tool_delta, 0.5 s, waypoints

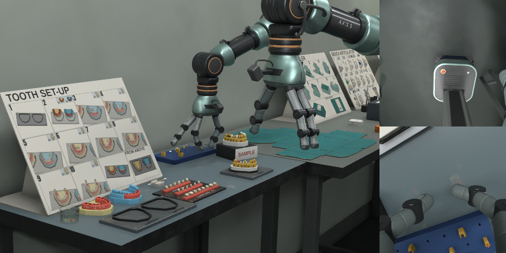R 56 405 1817, 0 100 0, -86 0 -52, 61, tips 0 -19 145, 12 17 146, -12 102 129. L 174 233 1149, 0 100 0, -56 0 83, 126, tips 0 75 145, 12 -74 147, -12 -74 147. Base. Camera 1293, 0 19 98, 100 -2 0

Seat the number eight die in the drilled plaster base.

R443536500499500606499t500500500i500500500m500500500 L500499500 B500500501
